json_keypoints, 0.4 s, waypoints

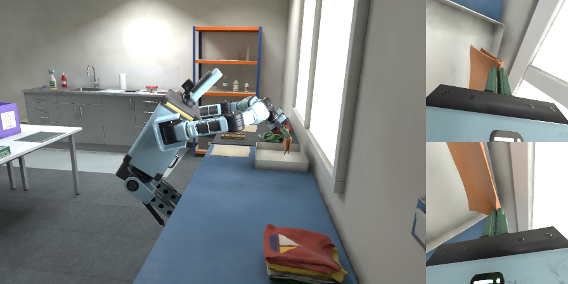R 743 -108 197, 66 -10 -75, 74 -11 67, 4. L 778 116 194, 66 -10 -74, 74 -11 67, 4. Base. Camera 239 -1915 662, 3 96 -27, 100 -3 2
{"right": {"points": [663.7, -95.1, 286.1, 733.6, -106.2, 188.5, 751.5, -109.0, 204.7]}, "left": {"points": [698.9, 128.2, 283.2, 787.0, 114.4, 202.0, 769.0, 117.0, 185.7]}, "base": [0.0, 0.0, 0.000]}

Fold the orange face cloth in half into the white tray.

{"right": {"points": [702.1, -98.2, 264.6, 783.3, -113.9, 177.1, 796.4, -116.5, 192.0]}, "left": {"points": [740.9, 126.8, 262.8, 835.5, 110.5, 190.1, 822.4, 112.9, 175.2]}}
